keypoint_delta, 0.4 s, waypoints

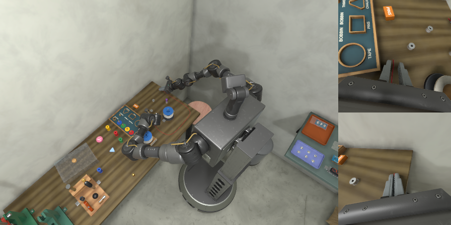R -118 1377 1099, -79 57 23, 28 0 96, 3. L -189 1373 801, -28 81 51, 88 -1 48, 20. Base. Camera 1392, -3 85 53, 100 3 0

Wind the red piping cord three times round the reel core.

R499501501499500495502500504 L500505498500500500500499501 B500500500
